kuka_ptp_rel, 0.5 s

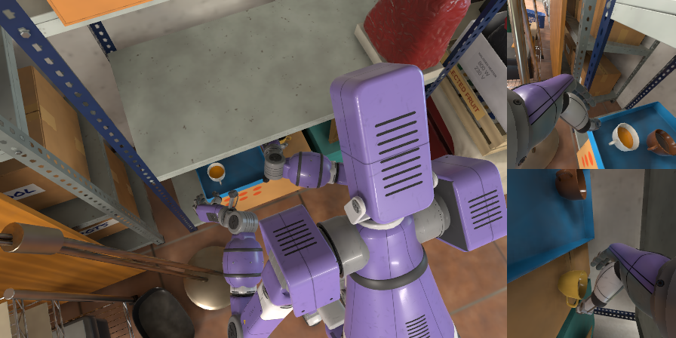R joints 73 -3 -65 71 -34 -81 30, 601 14 510, 34 -66 -67, 92 38 9, 84, tips 15 -3 124, 21 97 126, 4 96 125, -12 97 122. L joints 14 30 -3 130 -19 -70 127, 455 327 558, 70 -16 -69, -11 -99 12, 28, tips 15 -25 125, 21 -68 125, 4 -68 125, -12 -69 122. Torso joints 174. Camera 69 298 1702, 34 -12 -93, -37 -93 -1

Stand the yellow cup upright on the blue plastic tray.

R: PTP_REL {A1 4.01, A2 -5.04, A3 -1.00, A4 -10.15, A5 4.14, A6 -0.70, A7 0.95}
R: GRIP(84.4)
L: PTP_REL {A1 0.00, A2 0.03, A3 0.04, A4 0.04, A5 0.06, A6 -0.02, A7 -0.01}
L: GRIP(27.7)
